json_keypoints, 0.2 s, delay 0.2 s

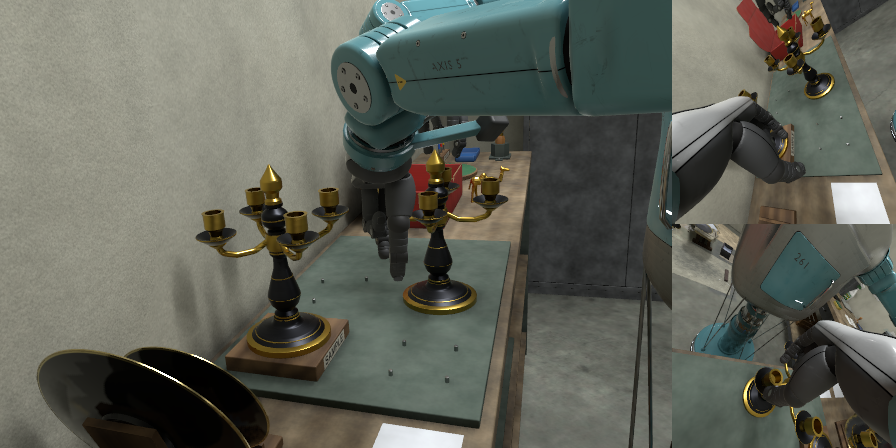R 441 -110 238, 0 0 -100, -85 52 0, 27, tips 15 18 124, 15 75 125, 6 44 74. L 437 266 192, -1 0 -100, -47 88 0, 27, tips 16 -17 124, 16 -76 125, 6 -44 74. Camera 288 810 408, 34 -89 -30, -94 -33 -8
{"right": {"points": [441.7, -109.9, 358.4, 461.5, -121.8, 238.3, 421.5, -97.5, 238.5], "thumb": [15.1, 17.8, 124.3], "index": [15.2, 75.4, 125.4], "middle": [6.1, 43.7, 73.8]}, "left": {"points": [437.9, 266.7, 312.4, 426.0, 287.2, 192.4, 448.1, 245.4, 192.4], "thumb": [15.6, -17.4, 124.4], "index": [15.6, -75.9, 125.2], "middle": [6.0, -43.6, 74.1]}}

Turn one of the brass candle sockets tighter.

{"right": {"points": [438.3, -92.2, 355.6, 460.6, -99.5, 235.7, 416.7, -84.3, 235.6], "thumb": [14.9, 17.6, 124.2], "index": [15.0, 75.6, 125.5], "middle": [5.8, 43.9, 73.4]}, "left": {"points": [439.5, 274.1, 313.0, 427.2, 294.5, 193.0, 450.1, 252.9, 193.0], "thumb": [15.5, -17.4, 124.4], "middle": [6.0, -43.7, 74.2]}}
